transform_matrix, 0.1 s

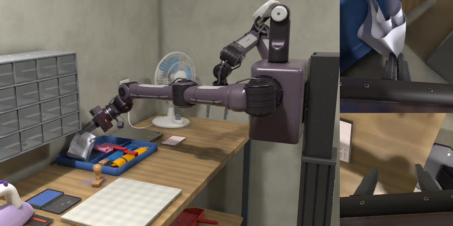R 338 -192 970, 13 -9 -99, -95 -31 -10, 67. L 806 166 939, 62 59 -52, 3 64 77, 3. Base. Camera -156 1450 1405, 39 -89 -24, -92 -40 -1
right matrix: 0.295 -0.946 0.134 0.338 -0.947 -0.307 -0.088 -0.192 0.125 -0.100 -0.987 0.970; gripper: 0.067
left matrix: -0.786 0.030 0.617 0.806 0.489 0.642 0.591 0.166 -0.378 0.766 -0.519 0.939; gripper: 0.003
base: 0.000 0.000 0.000

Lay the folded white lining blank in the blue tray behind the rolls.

right matrix: 0.295 -0.946 0.133 0.338 -0.947 -0.308 -0.090 -0.192 0.126 -0.100 -0.987 0.970
left matrix: -0.786 0.031 0.618 0.806 0.490 0.641 0.591 0.165 -0.378 0.767 -0.519 0.933; gripper: 0.004
